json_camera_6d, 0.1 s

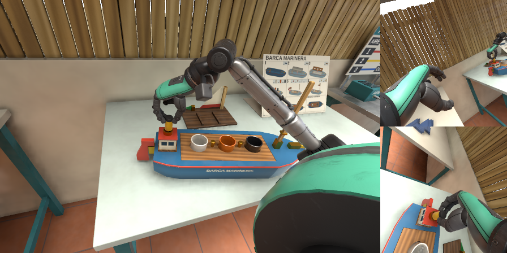R -58 -22 493, -9 68 73, -97 -21 7, 14, tips 15 32 124, 24 61 125, 6 60 126, -10 43 56, -22 42 51. L -517 141 -44, 18 21 96, 2 98 -22, 61, tips 15 -9 124, 23 -84 125, 7 -84 125, -10 -40 66, -21 -39 59. Base. Head -40 32. Camera 479, 10 -78 -62
{"right": {"position": [-0.058, -0.022, 0.493], "rotation": [-0.204, 0.703, -0.682, -0.975, -0.211, 0.074], "gripper": 0.014, "thumb": [0.015, 0.032, 0.124], "index": [0.024, 0.061, 0.125], "middle": [0.006, 0.060, 0.126], "ring": [-0.010, 0.043, 0.056], "little": [-0.022, 0.042, 0.051]}, "left": {"position": [-0.517, 0.141, -0.044], "rotation": [0.984, -0.057, -0.171, 0.019, 0.976, -0.218], "gripper": 0.061, "thumb": [0.015, -0.009, 0.124], "index": [0.023, -0.084, 0.125], "middle": [0.007, -0.084, 0.125], "ring": [-0.010, -0.040, 0.066], "little": [-0.021, -0.039, 0.059]}, "base": [0.000, 0.000, 0.000], "head": [-0.699, 0.551]}

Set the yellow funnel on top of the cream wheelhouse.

{"right": {"position": [-0.059, -0.018, 0.497], "rotation": [-0.204, 0.703, -0.682, -0.975, -0.212, 0.073], "gripper": 0.000, "thumb": [0.016, 0.052, 0.118], "index": [0.022, 0.051, 0.121], "middle": [0.006, 0.050, 0.121], "ring": [-0.010, 0.043, 0.056], "little": [-0.021, 0.042, 0.051]}, "left": {"position": [-0.517, 0.141, -0.044], "rotation": [0.984, -0.057, -0.171, 0.019, 0.976, -0.217], "gripper": 0.061, "thumb": [0.015, -0.008, 0.124], "index": [0.023, -0.084, 0.125], "middle": [0.007, -0.084, 0.125], "ring": [-0.010, -0.040, 0.065], "little": [-0.021, -0.039, 0.059]}, "base": [0.000, 0.000, 0.000], "head": [-0.698, 0.551]}
